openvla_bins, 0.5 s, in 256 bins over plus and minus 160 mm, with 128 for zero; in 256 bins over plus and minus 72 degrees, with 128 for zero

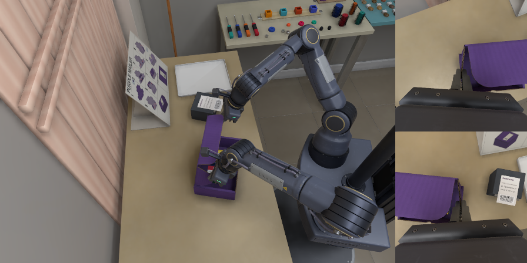R 94 -44 1165, -36 51 78, 0 -83 55, 2. L 51 161 1028, -34 43 83, 35 -77 54, 2. Base. Camera 1928, -5 -57 -82

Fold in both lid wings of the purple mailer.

147 148 133 128 120 160 0 149 132 144 136 97 123 0 128 128 128
